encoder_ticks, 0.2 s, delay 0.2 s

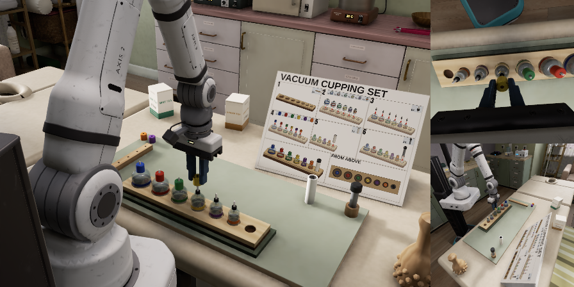R joints 14 23 132 0 24 8, 429 -92 135, 0 0 -100, 36 93 0, 22. Torso joints 518. Base. Camera -394 -309 698, 86 18 -48, 21 -98 1
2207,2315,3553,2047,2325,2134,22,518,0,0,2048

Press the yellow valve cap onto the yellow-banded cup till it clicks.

2208,2317,3554,2045,2321,2135,0,518,0,0,2048
